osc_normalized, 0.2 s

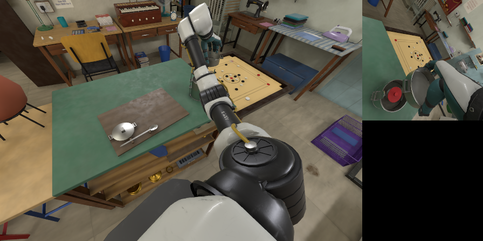R 468 -644 247, -16 -10 -98, 32 -95 5, 96, tips -6 -12 118, 23 103 121, 4 107 121, -14 103 119, -30 121 88. Base. Camera 69 -59 586, 43 -44 -79, -69 -73 3

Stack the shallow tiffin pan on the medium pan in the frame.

[0.015, 0.097, -0.140, -0.013, 0.000, -0.036, -0.83, 0.000, 0.000, 0.000, 0.000, 0.000, 0.000, 0.000, -0.014, 0.001, 0.000, 0.000, 0.000, 0.000, 0.000, 0.000, 0.000, 0.000, 0.000]
